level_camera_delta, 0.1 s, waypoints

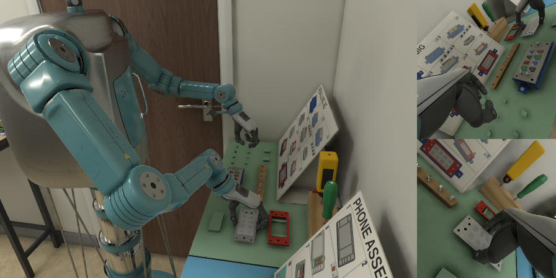R 78 609 668, 1 100 0, 97 -1 -23, 50, tips 14 12 124, 21 77 125, 4 77 125. L 116 553 1024, 0 100 0, -79 0 61, 8, tips 18 -31 106, 18 -64 108, 6 -43 74. Base. Camera 624, -3 45 89, 100 6 0

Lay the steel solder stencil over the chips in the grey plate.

R501471502499500500486t503529495i500482496m500489497 L500500500500500500501t500501500i500500500m500500500 B500500500
